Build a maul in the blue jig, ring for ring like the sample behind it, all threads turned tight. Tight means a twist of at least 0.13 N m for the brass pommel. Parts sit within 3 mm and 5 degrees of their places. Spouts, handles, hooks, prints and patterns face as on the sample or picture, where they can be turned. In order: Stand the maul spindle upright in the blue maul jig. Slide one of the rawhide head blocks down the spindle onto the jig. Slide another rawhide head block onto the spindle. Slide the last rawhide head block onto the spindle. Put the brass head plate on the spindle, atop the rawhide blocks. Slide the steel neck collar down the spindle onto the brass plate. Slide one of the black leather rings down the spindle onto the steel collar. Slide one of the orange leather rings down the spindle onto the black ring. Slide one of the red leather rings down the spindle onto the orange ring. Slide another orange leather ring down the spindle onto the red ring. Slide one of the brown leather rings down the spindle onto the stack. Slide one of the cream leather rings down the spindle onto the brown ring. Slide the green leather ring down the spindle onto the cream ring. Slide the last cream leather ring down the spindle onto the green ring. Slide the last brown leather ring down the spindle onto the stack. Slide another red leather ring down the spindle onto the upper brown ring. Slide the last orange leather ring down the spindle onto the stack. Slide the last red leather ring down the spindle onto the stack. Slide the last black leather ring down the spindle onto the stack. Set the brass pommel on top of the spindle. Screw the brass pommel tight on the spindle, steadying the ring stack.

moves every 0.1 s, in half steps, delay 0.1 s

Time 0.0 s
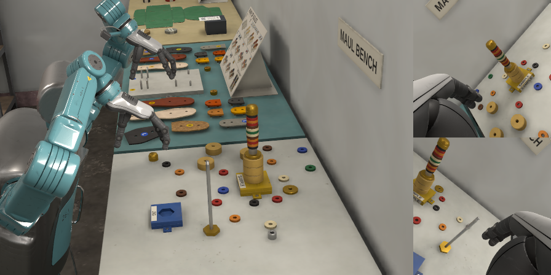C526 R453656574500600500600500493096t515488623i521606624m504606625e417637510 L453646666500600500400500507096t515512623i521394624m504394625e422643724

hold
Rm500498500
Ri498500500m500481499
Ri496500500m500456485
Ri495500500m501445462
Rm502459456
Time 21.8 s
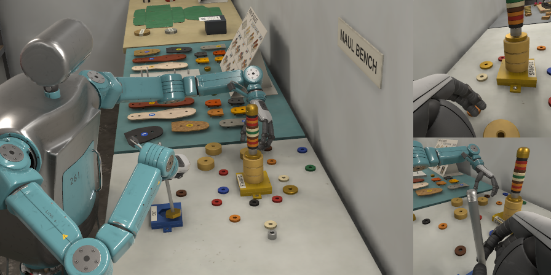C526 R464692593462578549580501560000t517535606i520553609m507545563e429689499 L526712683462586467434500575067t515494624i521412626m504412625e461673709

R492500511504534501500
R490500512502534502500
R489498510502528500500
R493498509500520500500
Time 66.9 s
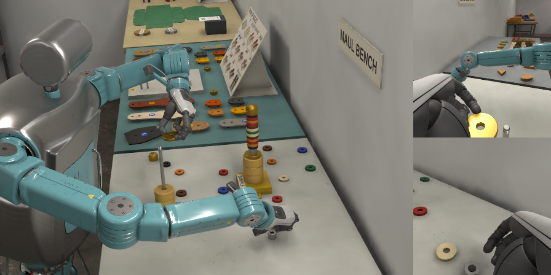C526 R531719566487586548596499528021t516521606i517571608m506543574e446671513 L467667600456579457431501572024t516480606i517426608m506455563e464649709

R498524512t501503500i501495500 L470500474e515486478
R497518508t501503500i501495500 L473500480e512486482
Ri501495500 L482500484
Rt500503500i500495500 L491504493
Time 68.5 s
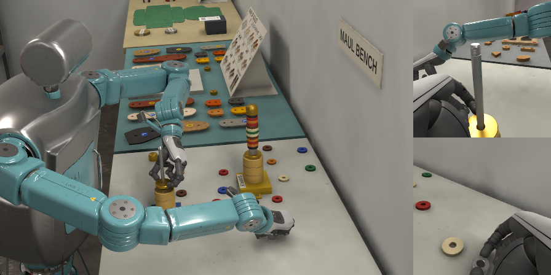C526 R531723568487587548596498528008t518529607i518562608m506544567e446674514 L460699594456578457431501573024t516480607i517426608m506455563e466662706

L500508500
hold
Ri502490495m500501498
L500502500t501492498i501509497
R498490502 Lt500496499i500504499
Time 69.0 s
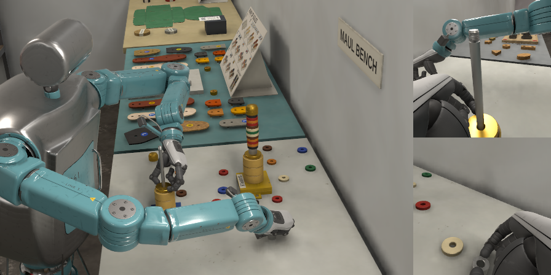C526 R531723568487587548596498528008t518529607i518562608m506544564e446674514 L460701594456579457431501572024t516480607i517427608m506455563e466664706

R494476503 L500500500t500501500i500499500
R486462502
R475456506 Lt499502500i500498500
R461450510 L512500512t499503500i500497500
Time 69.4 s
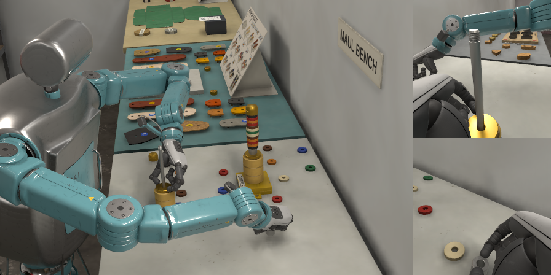C526 R529719569487587548596499528009t518530607i518562608m506545563e446672511 L460701594456579457431501572025t516481607i517426608m506455563e466664706

R445448514e478464447 L528498528t499504501i499496500
R436446517 L537500547500504500500i499496501m500501502
R432446518 L537502561500512500500t500502501m500501506
R432448518 L525508573502522498500i500499500
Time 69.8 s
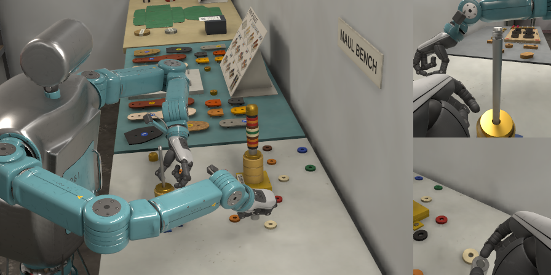C526 R519708571488587548596498528009t518530607i518562608m506545563e441665501 L465701600455579457432501573031t515484607i516422608m506455563e462662711

R434448518 L505514580501530496500t501500500m500500506
R434448518 L492518582501538494500m500500506
R432448518e478464473 L488518583501540494500
R432450516 L488518583501540494500m500500503
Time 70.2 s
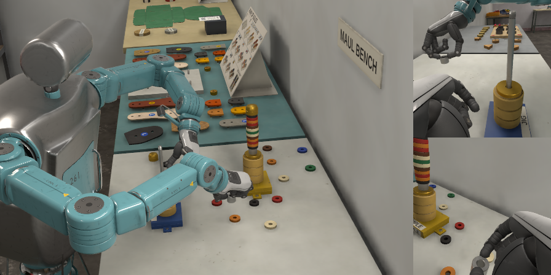C526 R504697575488587548596498528009t518530607i518562608m506545563e436658493 L467703617450580467448502585032t516485608i516421608m506456571e452660720

R434450516 L488518583501540496500
R434450518 L487518581501540496500
R434448518 L488518583501540496500
R434448518 L488518583501540494500
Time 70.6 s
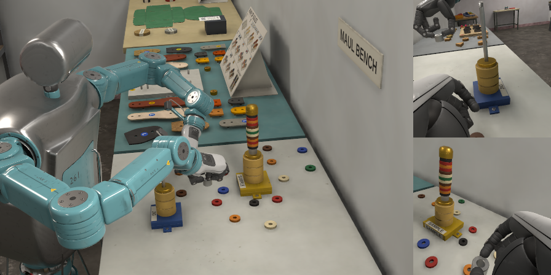C526 R490686579488587548596498528009t518530607i518562608m506545563e431651488 L465707635446582483474503597031t516485608i516421608m506456574e446660725

R434448520e486464490 L488518583501540494500
R436450521 L488520583503540495500
R438452521 L488522583503540495500
R445458522 L487524579503538495500
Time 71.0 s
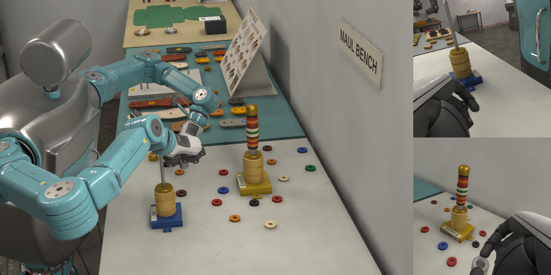C526 R476675583488587548596498528009t518530607i518562608m506545563e429644486 L462711653446584498502504600031t516485608i516421608m506456574e442659727

R453464525 L485526575503536495500
R465474525 L485530561503528495500
R477482523 L488534542501520496500
R488488516 L491524523502512498500
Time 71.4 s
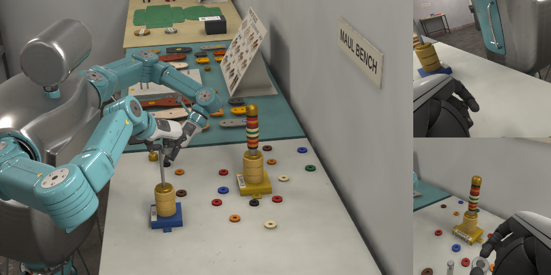C526 R466667587488587548596498528009t518530607i518562608m506545563e429639487 L459716668450586511525502597031t516485608i516421608m506456574e439659728

R495496507 L497510508
hold
R500500500
L500500500t500499499i500501499
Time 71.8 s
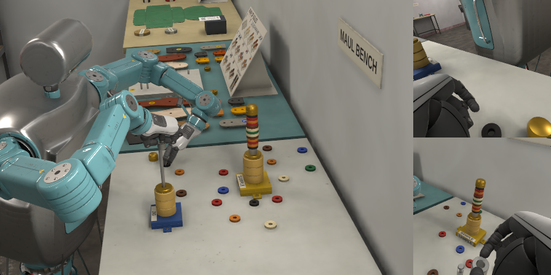C526 R464665590487587548596498528009t518530607i518562608m506545563e430638489 L458720673452587515532501595031t516485608i516421608m506456574e439659728

R495496511 L496508501t500495499i500505500
R492494525 L492520501i500505500
R490494532 L488526504t501495499i501505500
R492496527t499507496 L488526504t501496500i501505500
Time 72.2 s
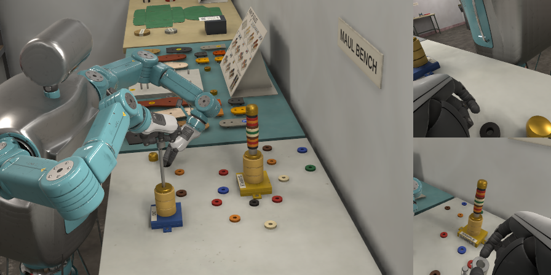C526 R463665592487587548596499528009t518530607i518562608m506545563e432637491 L457722673452586515532501595026t516482607i516425608m506456574e439659728

R494504515e508492511 L492516503t501497500i501505500
R497510505e501494504 Li500505500
R500516500e500504498 L500502500t500498500i500505500
R502522500 Lt500498500i500505500
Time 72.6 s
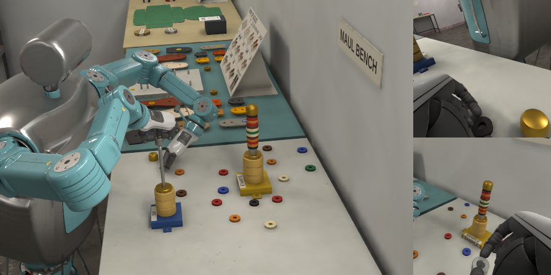C526 R462665596487587548596498528009t517530607i518562608m506545563e434635493 L456725673452586515532501595019t517478607i517431608m506456574e438660729

R502536500 Lt500497500i501505500
R500550500 Lt500496500i501505500
R500568500 Lt500500499i500501500
R500578500 Lt500498499i500503498m500500499
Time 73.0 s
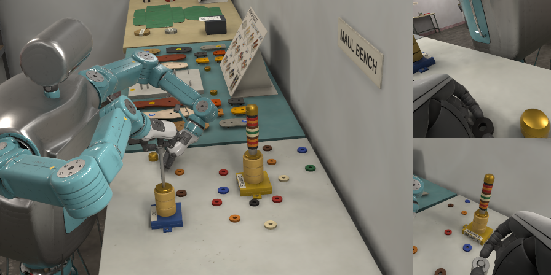C526 R462673596487587548596498528009t517530607i518562608m506545563e435639493 L456725673452587515532501595014t517475607i518436608m506456574e438660729

R500584498 Lt500495498i501506497m500500497
R500584498e502554498 Lt500495499i501505498
R500570500 Lt500498499i501503498m500500497
R498546500 Lm500500497
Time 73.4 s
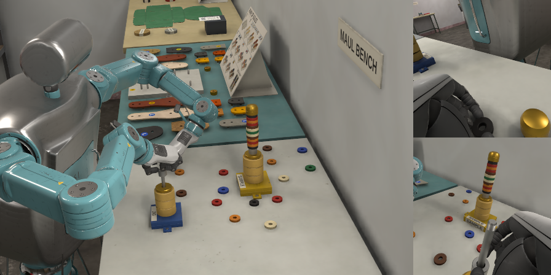C526 R462690596487586549596498528009t517530607i518562609m506545563e436651492 L456725673452587515532501595013t518474607i518436608m506456572e438660729

R500524500 Lm500500497
Lm500500497
hold
Li500504499m500500497
